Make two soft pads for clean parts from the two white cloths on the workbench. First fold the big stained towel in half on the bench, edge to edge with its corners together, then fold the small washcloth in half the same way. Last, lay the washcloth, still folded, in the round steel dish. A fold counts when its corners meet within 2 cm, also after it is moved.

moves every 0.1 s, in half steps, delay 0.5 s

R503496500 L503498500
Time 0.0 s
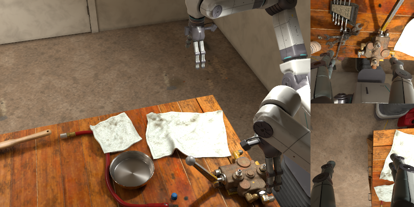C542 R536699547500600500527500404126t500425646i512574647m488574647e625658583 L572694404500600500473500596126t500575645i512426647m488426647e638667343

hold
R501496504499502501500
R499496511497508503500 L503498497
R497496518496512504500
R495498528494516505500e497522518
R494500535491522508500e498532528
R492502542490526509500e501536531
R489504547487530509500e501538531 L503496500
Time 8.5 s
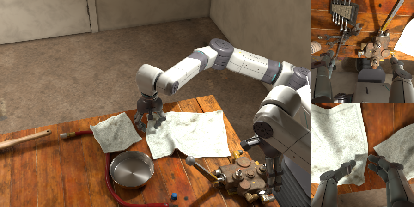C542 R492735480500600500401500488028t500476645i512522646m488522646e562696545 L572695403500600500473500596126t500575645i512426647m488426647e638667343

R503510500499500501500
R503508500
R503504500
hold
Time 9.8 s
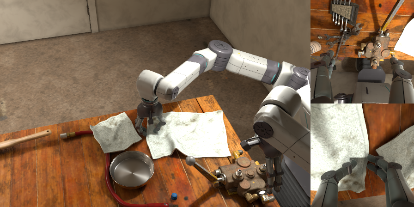C542 R493741480500600500401500488022t500479645i512519647m488519647e562699546 L572694403500600500473500596126t500575645i512426647m488426647e638667343

Ri500495500m500495500
Rt500499500i500495500m500495500
Ri500495500m500495500
Ri500494500m500494500
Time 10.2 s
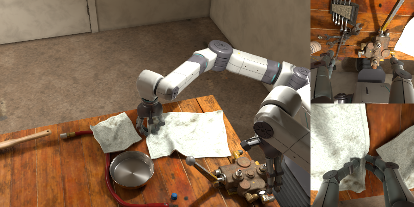C542 R493741480500600500401500488013t500483645i512513647m488513647e562699546 L572695403500600500473500596126t500575645i512426647m488426647e638667343

Ri500494500m500494500
R503502500t500499501i500494500m500494500
Rt500509497i500492496m500492496
Rt500519492i500485491m500485491
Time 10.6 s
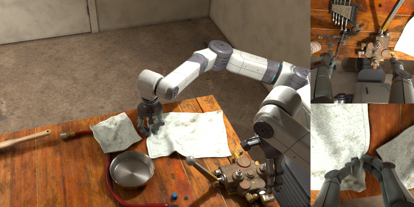C542 R493741480500600500401500488006t500484645i512508647m488508647e562699546 L572695403500600500473500596126t500575645i512426647m488426647e638667343

R503504500t500527487i500480488m500480488
hold
hold
hold
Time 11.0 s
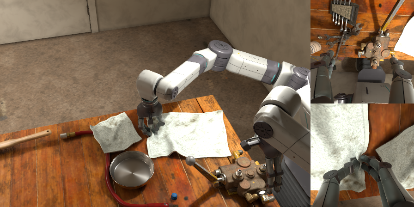C542 R492741480500600500401500488003t500483645i512503648m488503648e562699546 L572695403500600500473500596126t500575645i512426647m488426647e638667343

R506488500
R510478502
R517464501
R524452503
R537440502500500503500
R546438504500502506500
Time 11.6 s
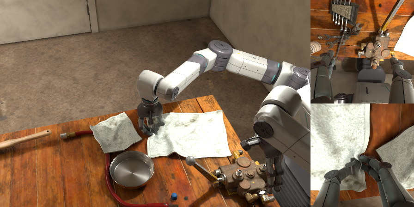C542 R493741480500600500401500488000t500486644i512502646m488502646e562699546 L572694403500600500473500596126t500575645i512426647m488426647e638667343

R559438504499504508500e515474526
R572442503501504510500t500524488
R583450504499502511500
R590462505499502511500
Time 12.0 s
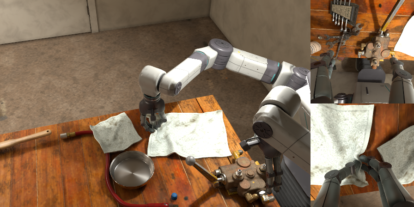C542 R495735480499600500401499488000t500486644i512502646m488502646e563697548 L572695403500600500473500596126t500575645i512426647m488426647e638667343

R593478506498504510500
R596488506499504508500e522496542
R593502506499502508500e523500538
R595510504498502510500e523504538
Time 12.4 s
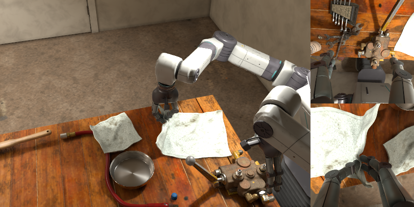C542 R507723481493600500401493490000t500486644i512502646m488502647e567692555 L572694403500600500473500596126t500575645i512426647m488426647e638667343

R586520504499502508500e519510534
R576518505499502508500e514506522
R565516504501502507500e512506519
R554514503500502506500e509504513
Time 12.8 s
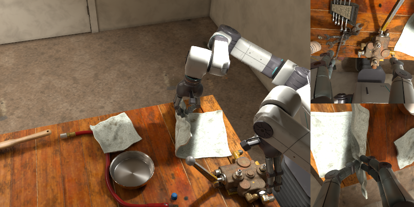C542 R526718482485599499401485492000t500487644i512502646m488502647e572691566 L572695403500600500473500596126t500575645i512426647m488426647e638667343

R542512503498502504500
R531508502
R517502501
hold
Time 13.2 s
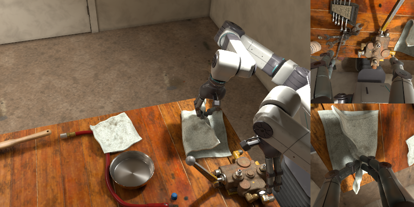C542 R543721483477597499403477494000t500487644i512502646m488502647e577692573 L572694403500600500473500596126t500575645i512426647m488426647e638667343

hold
hold
hold
hold
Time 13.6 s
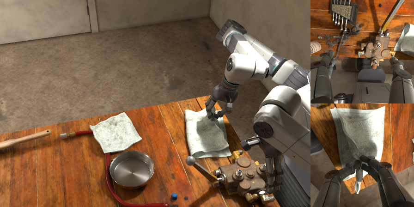C542 R552724484474597499404474495000t500487644i512502646m488503647e580693577 L572695404500600500473500596126t500575645i512426647m488426647e638667343

R501498499
hold
R501498499
hold
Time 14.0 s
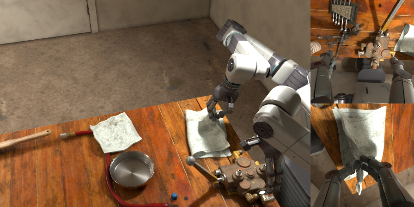C542 R553724484474597499404474495000t500487644i512502646m488503647e580693577 L572695403500600500473500596126t500575645i512426647m488426647e638667343

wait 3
R510506499
R518514500
R524524503
R527528503
R524530503
R517528501
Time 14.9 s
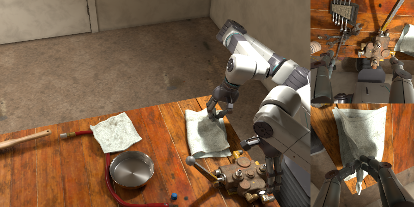C542 R552724483474597499403474495000t500487644i512502646m488503647e580693577 L572695403500600500473500596126t500575645i512426647m488426647e638667343

R511522501
R508516501500498500500
hold
R503500500
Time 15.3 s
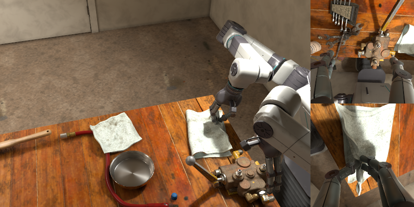C542 R557730484474597499403474495000t500487644i512502646m488503647e580694578 L572695403500600500473500596126t500575645i512426647m488426647e638667343

R503498500
hold
hold
hold
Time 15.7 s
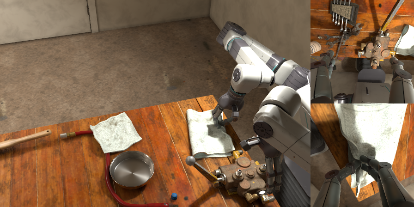C542 R559735484474597499404474494000t500487644i512502646m488502647e580697579 L572695403500600500473500596126t500575645i512426647m488426647e638667343

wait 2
Rt500523488i500481489
Rt500516492i500489493m500489493
Rt500502498i500506498m500506498
Rt500492501i500517500m500517500
Rt500489502i500518501m500518500
Rt500489502i500516501m500516500
Rt500496501i500507500m500507500
Ri500501500m500501500
hold
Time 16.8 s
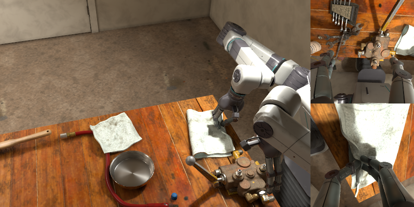C542 R559736484474597499404474494000t500488644i512504646m488505646e581697579 L572695403500600500473500596126t500575645i512426647m488426647e638667343

R506496500
R508496501
R508496501
R510496499e503490497
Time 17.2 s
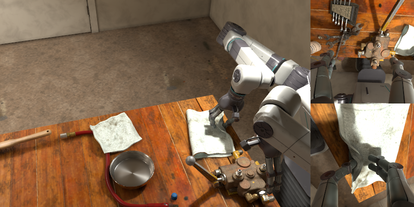C542 R559735484474597499404474494028t500477645i512522646m488523646e581697579 L572695403500600500473500596126t500575645i512426647m488426647e638667343

R515498492501498501500e511460498
R516498488501496501500e527424495
R513498494e546404497
R505494506499502499500e558408502
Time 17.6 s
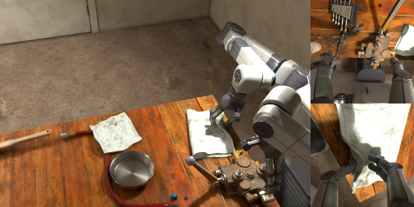C542 R560735484474597499404474494027t500477646i512521647m488521646e581697579 L572695403500600500473500596126t500575645i512426647m488426647e638667343

R508490512499504493500e542444503
R516490509499504487500e513484499
R521488503500502482500e489510496
R520480501501500480500e482514495
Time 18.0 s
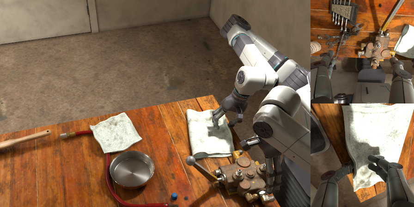C542 R562736483474597499404474492027t500477646i512521647m488521646e584688579 L572695403500600500473500596126t500575645i512426647m488426647e638667343

R517470501502498485500e479516492
R511458501e483512493
R506458500500500497500e486510494
R504464502e491504492
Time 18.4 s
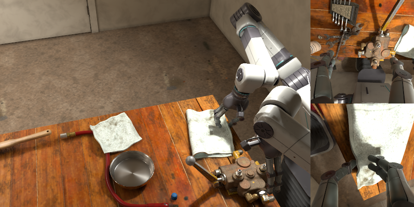C542 R565735484480598499402480495027t500477646i512521647m488521646e592676580 L572695403500600500473500596126t500575645i512426647m488426647e638667343

R503480500e492504494
R501488499
hold
hold
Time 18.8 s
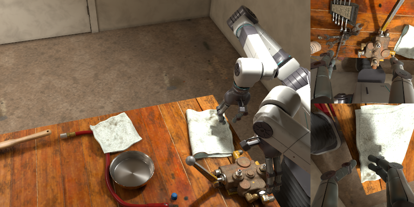C542 R567728484489599499401489494027t500477646i512521647m488521646e590679580 L572695403500600500473500596126t500575645i512426647m488426647e638667343

R496498514500502497500e494518508
R490500531e493538517
R482500546500504494500e494554527
R477502555501504492500e504552531
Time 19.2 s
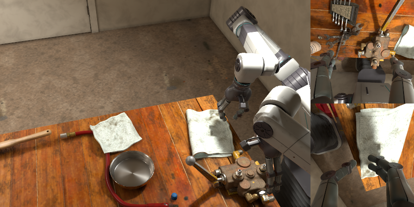C542 R567725484489599499401489494027t500477646i512521647m488521646e589680579 L572695403500600500473500596126t500575645i512426647m488426647e638667343

R472504568501504492500
R473512569501504492500
R477528555501504492500
R484544539502504493500
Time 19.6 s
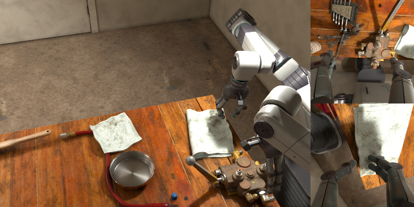C542 R566725488491600500401491495027t500477646i512521647m488521646e589683581 L572695403500600500473500596126t500575645i512426647m488426647e638667343

R493550519
R500544506
R503532500
R504520499
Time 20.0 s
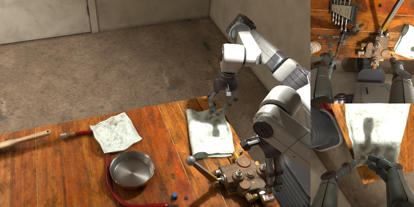C542 R560727502498600499400498498027t500477646i512521647m488521646e592693589 L572694404500600500473500596126t500575645i512426647m488426647e638667343

R503510500
hold
hold
Rm500500501
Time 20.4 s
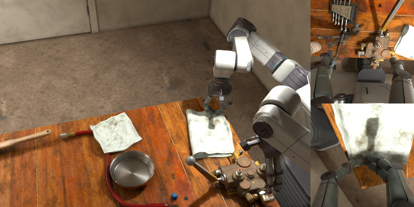C542 R558738506500600500400500499027t500477646i512521647m488521646e595699593 L572695404500600500473500596126t500575645i512426647m488426647e638667343

R501496499
R501482499
R501466499500498500500
R499448499500490500500
R495436497500476500500e490472485
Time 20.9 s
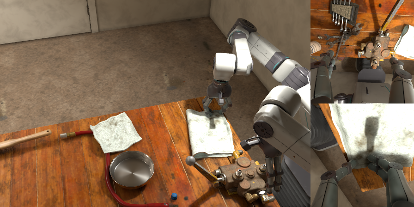C542 R558740506500600500400500499026t500478645i512521646m488521646e595701593 L572695404500600500473500596126t500575645i512426647m488426647e638667343

R482438495500452500500e484468479
R465444491500432500500
R450454488500422500500
R438464488500418500500
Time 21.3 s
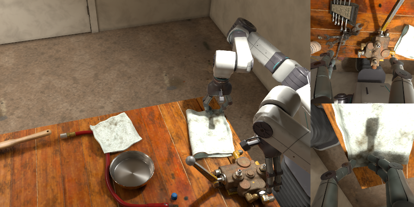C542 R558736506500600500400500498026t500478646i512521647m488521647e595700593 L572695404500600500473500596126t500575645i512426647m488426647e638667343

R434474486501416501500
R434480486500418503500e463492461
R433484485499418501500e466492461
R431486486500418500500e463490455
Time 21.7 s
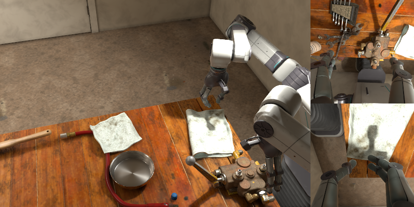C542 R553724504500600500408500461026t500478646i512521647m488521647e592694589 L572694404500600500473500596126t500575645i512426647m488426647e638666343

R430490484501416501500e462496454
R430490484500416503500e466496455
R431492486500416503500
R431492486501416501500
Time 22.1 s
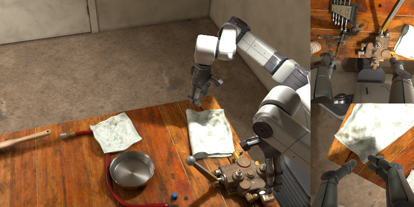C542 R538719502500600500445500416026t500478646i512521647m488521647e585692582 L572695404500600500473500596126t500575645i512426647m488426647e638667343

R433496485500418500500e468492446
R430498484500418500500e475482445
R430496484500416503500
R430498484500416503500
